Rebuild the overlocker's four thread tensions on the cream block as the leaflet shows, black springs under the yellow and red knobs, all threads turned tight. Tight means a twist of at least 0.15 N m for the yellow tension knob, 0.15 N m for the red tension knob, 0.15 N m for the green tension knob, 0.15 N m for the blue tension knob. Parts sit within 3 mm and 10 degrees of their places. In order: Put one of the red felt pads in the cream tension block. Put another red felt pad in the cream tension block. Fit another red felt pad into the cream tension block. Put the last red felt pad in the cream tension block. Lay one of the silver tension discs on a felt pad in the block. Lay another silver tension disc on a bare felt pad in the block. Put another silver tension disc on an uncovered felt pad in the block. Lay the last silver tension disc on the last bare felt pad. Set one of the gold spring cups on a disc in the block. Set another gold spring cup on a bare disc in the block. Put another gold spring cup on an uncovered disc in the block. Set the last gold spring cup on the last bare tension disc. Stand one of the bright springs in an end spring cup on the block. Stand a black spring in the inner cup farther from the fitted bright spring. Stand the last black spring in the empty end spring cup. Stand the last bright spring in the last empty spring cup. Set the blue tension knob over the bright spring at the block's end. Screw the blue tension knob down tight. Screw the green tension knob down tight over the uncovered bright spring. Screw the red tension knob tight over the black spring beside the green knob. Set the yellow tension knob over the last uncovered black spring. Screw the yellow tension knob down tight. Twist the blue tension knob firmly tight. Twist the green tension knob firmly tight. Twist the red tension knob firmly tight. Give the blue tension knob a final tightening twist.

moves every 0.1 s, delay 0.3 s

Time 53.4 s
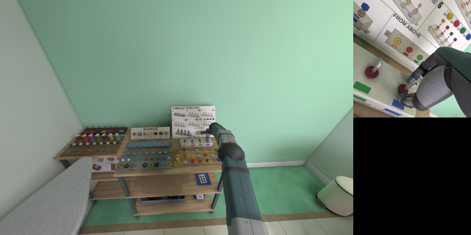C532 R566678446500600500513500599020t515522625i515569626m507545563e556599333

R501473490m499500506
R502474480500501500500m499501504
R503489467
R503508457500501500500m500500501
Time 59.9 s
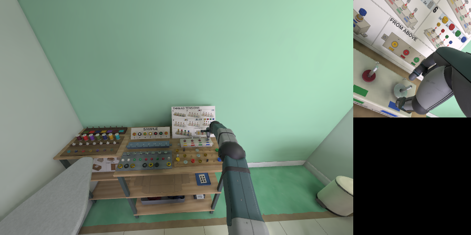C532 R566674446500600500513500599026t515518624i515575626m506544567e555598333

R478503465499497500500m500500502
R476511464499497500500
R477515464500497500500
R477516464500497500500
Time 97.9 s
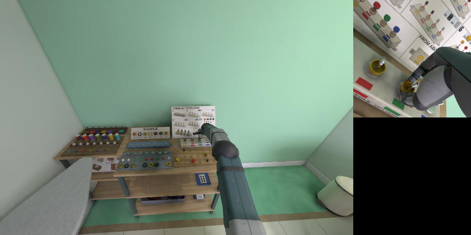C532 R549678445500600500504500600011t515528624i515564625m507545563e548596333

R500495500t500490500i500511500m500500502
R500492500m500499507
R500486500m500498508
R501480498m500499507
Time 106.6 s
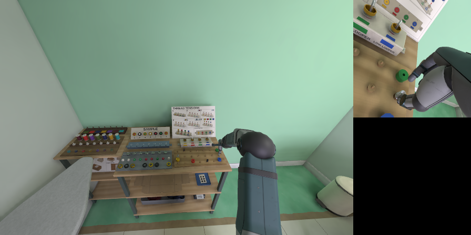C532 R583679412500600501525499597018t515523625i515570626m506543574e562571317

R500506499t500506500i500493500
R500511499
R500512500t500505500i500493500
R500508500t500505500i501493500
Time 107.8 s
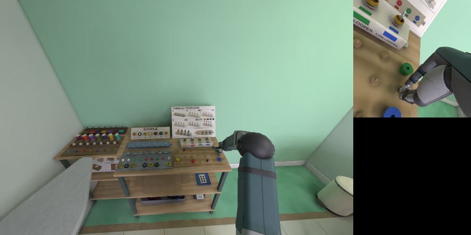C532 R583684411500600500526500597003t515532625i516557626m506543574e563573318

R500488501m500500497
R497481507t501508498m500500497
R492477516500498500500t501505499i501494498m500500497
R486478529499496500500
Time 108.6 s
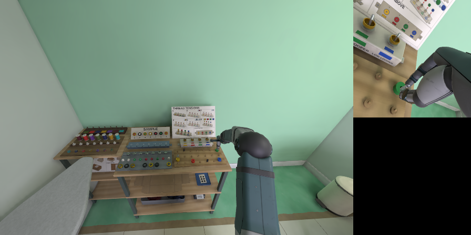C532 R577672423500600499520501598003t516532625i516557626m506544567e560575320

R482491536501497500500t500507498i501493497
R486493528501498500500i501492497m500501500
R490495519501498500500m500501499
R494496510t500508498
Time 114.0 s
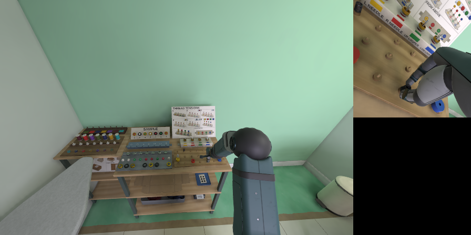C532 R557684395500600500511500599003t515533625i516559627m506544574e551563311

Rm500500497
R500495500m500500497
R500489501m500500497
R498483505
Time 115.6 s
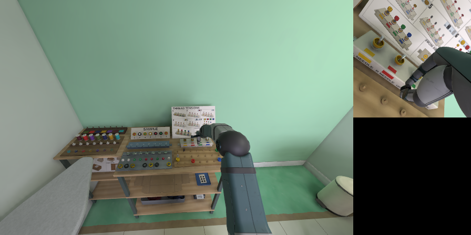C532 R540669430500600499499501600003t515534624i516557625m507545563e544578324

R492497517501499500500
R495498509
hold
R500499500
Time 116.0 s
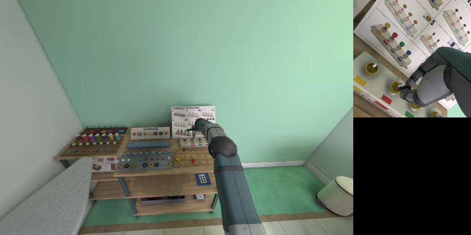C532 R534666443500600499496501600003t515534624i516557625m507545563e542589330

R500499500500500500500
R500500500
hold
hold
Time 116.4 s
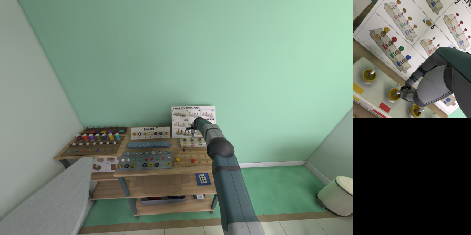C532 R533666444500600500496500600003t515534624i516557625m507545563e542590331

R500502499
R500504499
R500506500
R500509500
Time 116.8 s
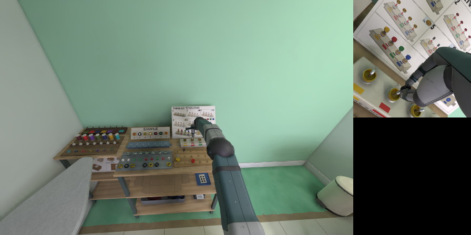C532 R533666444500600500496500600003t515534624i516557625m507545563e542590331

R500512500
R500514500
R500513500
R500510500
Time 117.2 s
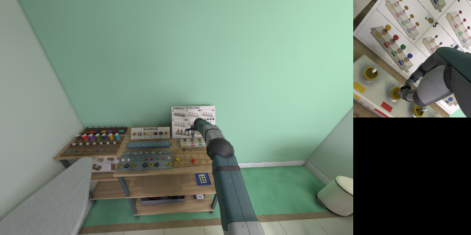C532 R533670444500600500496500600003t515534624i516557625m507545563e542592331

hold
hold
hold
Rt501505499i501496499
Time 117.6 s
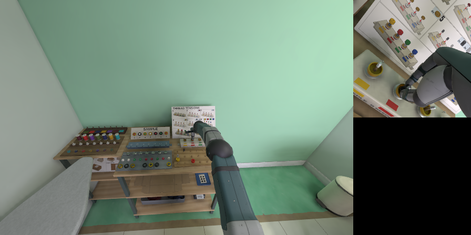C532 R533675444500600500496500600003t515534624i516557625m507545563e542593332

R500499500t500501500i500499500
R500498500t500498500i500502500
R500497500t500496500i499504500
R500495500t500489499i499512499m500500502
R500492499t500490500m500498506
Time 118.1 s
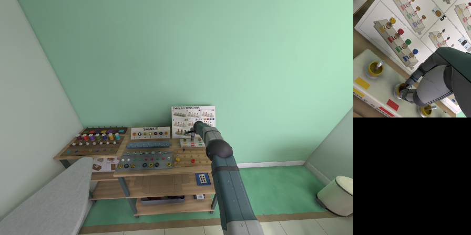C532 R533674444500600500496500600005t515533625i516559626m507545563e542593332

R500486499t500494500m500499504
R497482496500499500500m500499507
R488490485500498500500m500500506
R479501474500497500500
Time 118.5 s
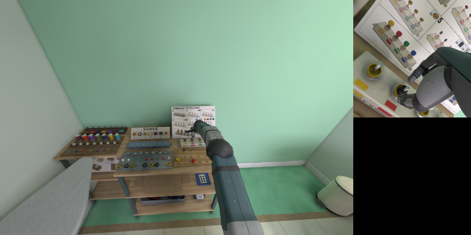C532 R532670444500600500496500600019t515523624i515570625m507544567e542591331

R474512468500496500500
R473520467500495500500m499500502
R475521470499495500500
R478518474499496500500
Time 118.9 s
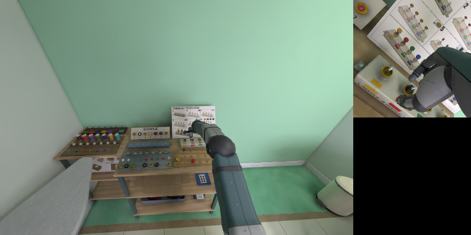C532 R525670434500600500491500600020t515523624i515571625m507544573e539581326

R482514480500497500500
R488510486500498500500
R493505493
hold
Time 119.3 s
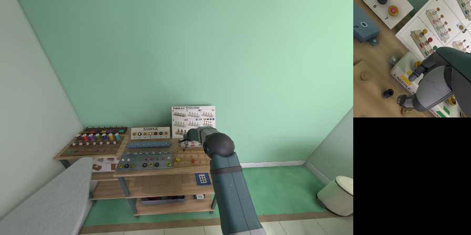C532 R515678423500600500485500599020t515523624i515571625m506543574e535576322

hold
hold
R500505500t500505500i500496500
R500511500
R500511500t500505500
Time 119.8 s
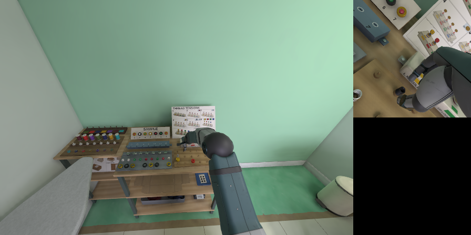C532 R514680421500600500484500599020t515523624i515571625m506543574e534576322

R500509500t500504500i500496500
R500504500500500500500t500504500
R500501500t500504500i500496500
Rt500504500i500496500
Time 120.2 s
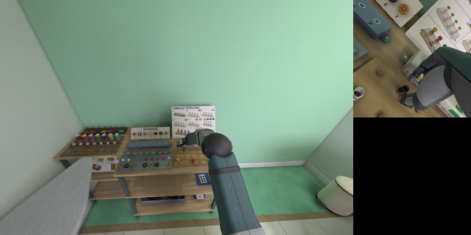C532 R514683421500600500484500599013t515528624i515568625m506543574e534578323

Rt500504500i500496500
Rt499504500i500496500
Rt499504500i500496500
Rt499505500i500496500
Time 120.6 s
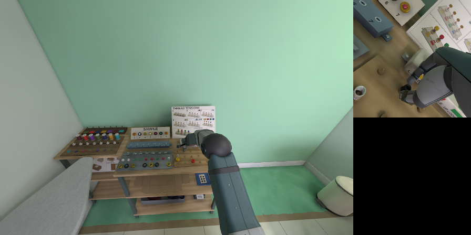C532 R514684421500600500484500599007t516532624i515564625m506543574e534579323

Rt500502499i500498499
Rt501506498i501494498m500500497
Rt501507497i501493497
Rt501508498i501492498m500500497
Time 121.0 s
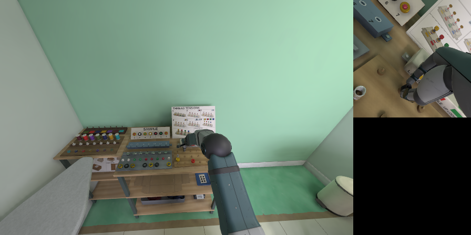C532 R514684421500600500484500599002t515535625i515561626m506544574e534579323

Ri501493498m500500497
Rm500500497
R500499500m500500497
R500495500
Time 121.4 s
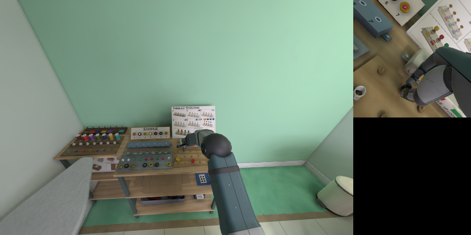C532 R514684421500600500484500599001t515536624i516560625m506544572e534579323

R500489501t502508497m500500497
R501482506
R502477513m500500497
R503475524500501500500
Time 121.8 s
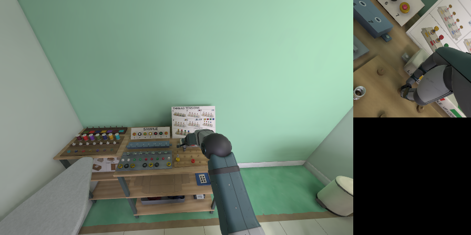C532 R514683421500600500484500599001t515536625i516560625m506544568e534577323

R504475533m500500497
R505478535500502500500
R504483532
R503490524
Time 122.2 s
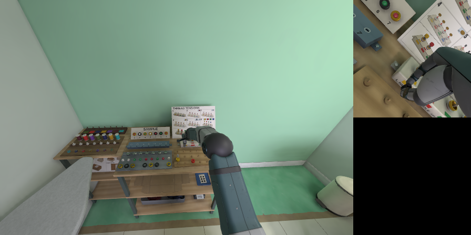C532 R514673429500600500485500599001t516536624i516560625m506544565e535580325

R502496516
R502498508
hold
hold
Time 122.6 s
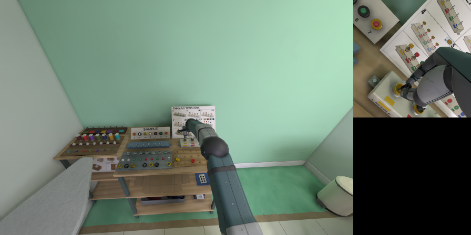C532 R516666441500600500486500599001t516536624i516560625m506544563e535589330

R500500500
hold
R500502500
R500505501
R500507501500501500500
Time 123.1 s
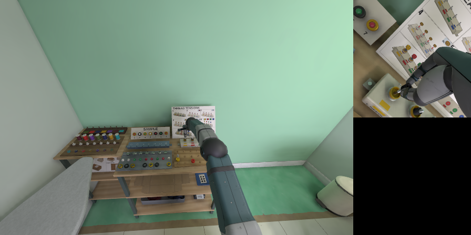C532 R516666443500600500487500599001t516536624i516560625m506544563e535590330

R500509500
R500512499500500500500
R500514499
R500513500t500507498m500501499
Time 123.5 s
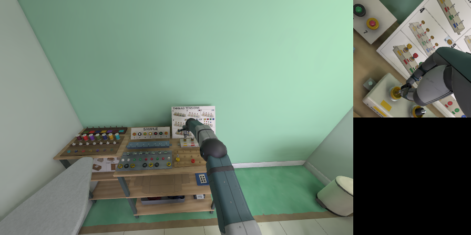C532 R516669443500600500487500599001t516536624i516560625m506544563e535591331

R501509500
R501505500
R500502500
hold
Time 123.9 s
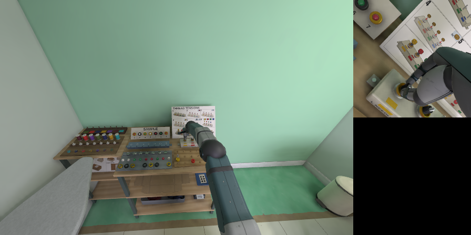C532 R516674443500600500487500599001t515536624i516560625m506545563e535593331

hold
R500499500t501505499i501494499
R500498500t500502500i500498500
R500497500t500499500i500501500
R500497500t500497500i500503500
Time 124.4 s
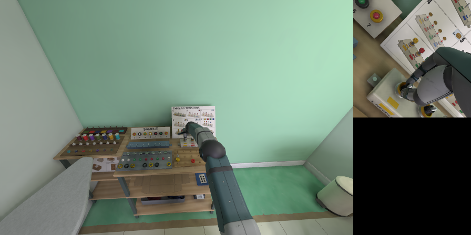C532 R516675443500600500487500599002t515536624i516560625m506545562e535594332

R500495500t500495499i500505499
R500492500t500488500i499511500m500499505
R500486499500495497500t500490500i499508500m500499504
R498481496501490493500t500494500i500504500m500499508
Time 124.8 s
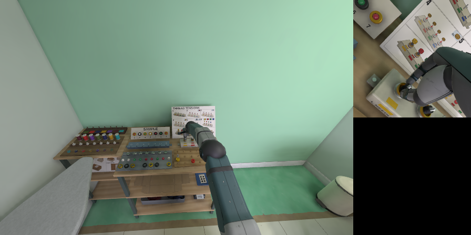C532 R516674443500600500487500599005t515534624i516562626m506545562e535593331

R491484484502488492500m500500505
R485491469502487493500m500501504
R481502460502486492500m500500502
R480511456502485492500m500500502
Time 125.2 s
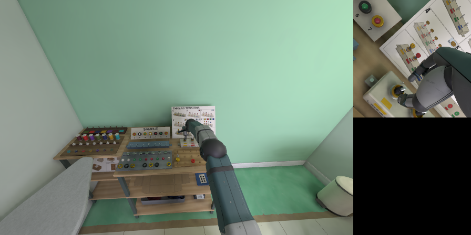C532 R516668442505600501480500598018t515524624i515571625m506544567e535590330

R479517456503485492500m500500502
R480518456504485493500m500500502
R482517460504485493500m500500502
R484517466504485492500
